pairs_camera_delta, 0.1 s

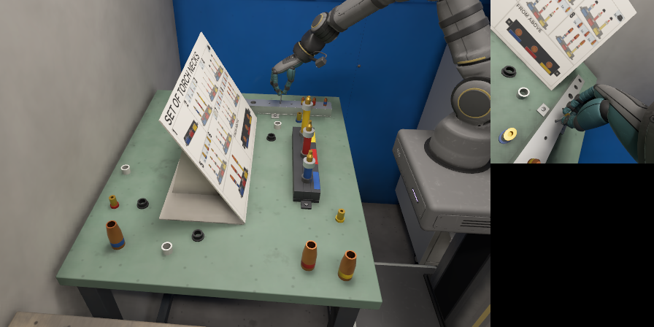R 111 -219 1121, 0 77 64, -100 -5 7, 1, tips 13 32 105, 20 47 106, 5 46 106. Base. Camera 627, 0 -77 -64

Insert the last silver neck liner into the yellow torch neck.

position x=+2 y=-35 z=-42 grip=-1 thumb thumb_x=+0 thumb_y=+3 thumb_z=-1 index index_x=+0 index_y=-2 index_z=-1 middle middle_x=+0 middle_y=-1 middle_z=-1 | base forward=+0 left=+0 turn_left=+0.0
